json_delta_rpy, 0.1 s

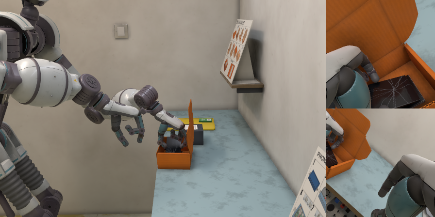R 527 -364 954, 17 1 -99, 97 16 17, 16, tips 22 33 153, 23 84 155, 9 54 93. L 690 -83 820, 0 0 -100, -99 16 0, 35, tips 22 -21 141, 23 -95 143, 9 -56 78. Base. Camera 604 -1655 1388, 3 97 -24, 100 -4 -3

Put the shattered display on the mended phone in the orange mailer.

{"left": {"position": {"x": 0.4, "y": 0.0, "z": -0.5}, "grip": 0.16}}
